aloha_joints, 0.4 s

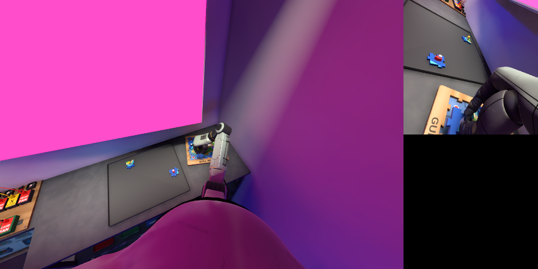R joints 3 26 76 41 -101 -84, 619 103 73, 1 6 -100, 1 100 6, 2, tips 20 40 149, 23 68 151, 8 54 76, -13 51 67. Torso joints 712. Base. Head 9 50. Camera 107 11 868, 64 10 -76, 15 -99 0
[0.058, 0.462, 1.325, 0.716, -1.762, -1.471, 0.01, 0.020, 0.040, 0.149, 0.023, 0.068, 0.151, 0.008, 0.054, 0.076, -0.013, 0.051, 0.067, 0.712, 0.000, 0.000, 0.000, 0.150, 0.868]

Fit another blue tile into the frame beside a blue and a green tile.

[0.055, 0.463, 1.281, 0.700, -1.733, -1.506, 0.00, 0.022, 0.051, 0.145, 0.024, 0.056, 0.147, 0.008, 0.053, 0.076, -0.013, 0.051, 0.068, 0.712, 0.000, 0.000, -0.001, 0.150, 0.868]
